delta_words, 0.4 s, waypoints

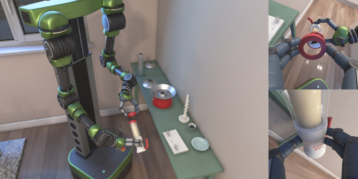R 12 996 830, 97 23 6, 23 -84 -49, 39, tips 0 -29 145, 12 28 146, -12 27 146. L -31 889 986, 30 54 -78, -89 -13 -43, 49, tips 0 33 145, 12 -33 146, -12 -34 147. Base. Camera 1806, -1 58 81, 100 1 0

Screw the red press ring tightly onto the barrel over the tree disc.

R up 1 tipaway 0 close 15t500531488i500473491m500474491 L left 5 up 1 near 2 tipnear 12 ccw 21 tipleft 32 close 15t500484496i500514497m500515497 B500500500
